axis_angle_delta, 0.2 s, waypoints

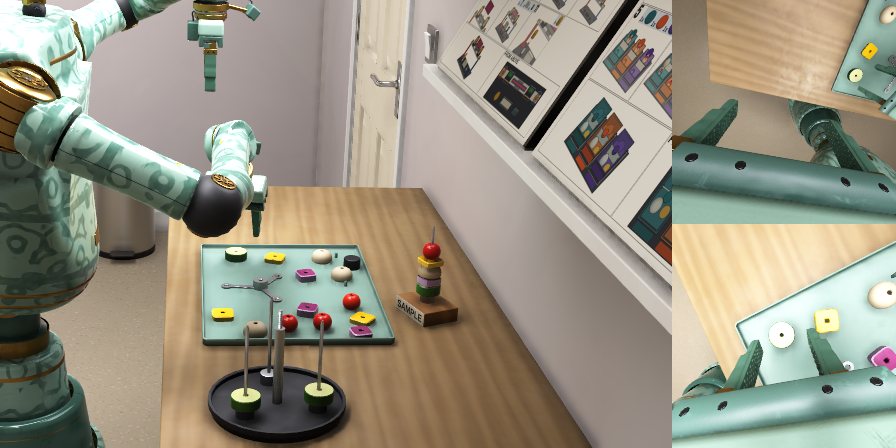R 402 105 73, 11 44 -89, 97 -24 0, 56. L 348 342 302, 0 0 -100, 0 -100 0, 110. Base. Camera 312 -1795 771, 13 93 -34, 99 -12 5

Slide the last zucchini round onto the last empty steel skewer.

right position: -0.1 1.2 -1.7; rotation: 0.65 -0.74 -0.17 0.3
left position: 0.0 0.0 0.0
base: 0.0 0.0 0.0
